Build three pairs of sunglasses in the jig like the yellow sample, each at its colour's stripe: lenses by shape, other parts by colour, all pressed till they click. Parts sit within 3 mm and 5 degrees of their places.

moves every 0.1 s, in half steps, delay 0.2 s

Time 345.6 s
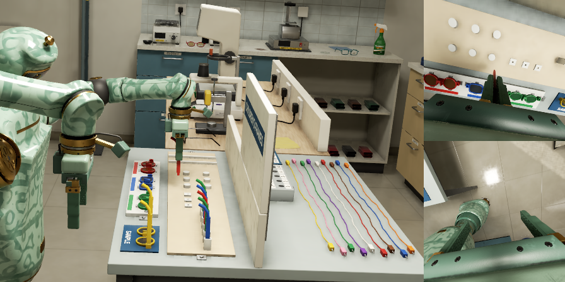C517 R444637568501600501507501400110e375570546 L483668767502600500506500400007e413625791

L457500610
L457500610
L457500610
L458500608502500502500
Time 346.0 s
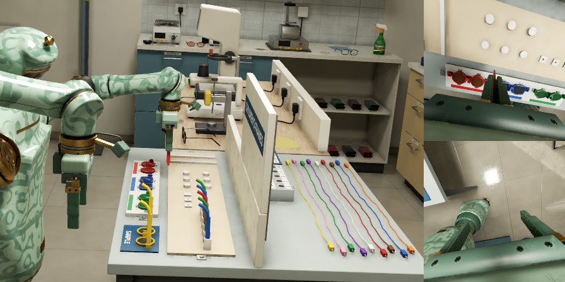C517 R444637569501600501507501400110e375570546 L475668787501600500506500400007e404626795

L460502604
L467512584
L477518560
L489514532
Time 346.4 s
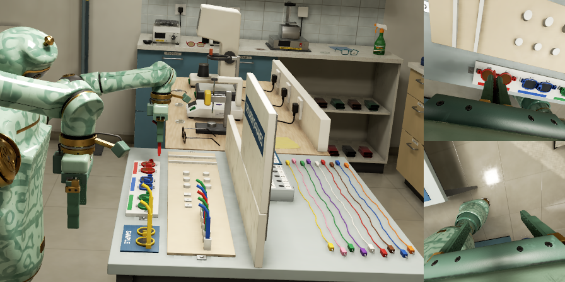C517 R444637569501600501507500400110e375570546 L465669812500600500506500400007e395626797

L496506511500500500500
hold
L500498498
hold
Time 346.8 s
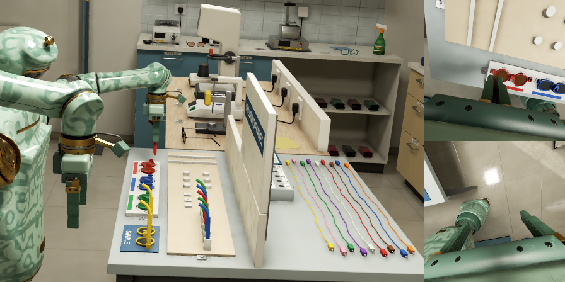C517 R444637569501600500507500400110e375570546 L463671818500600500506500400007e394626797

hold
L502498498
hold
hold
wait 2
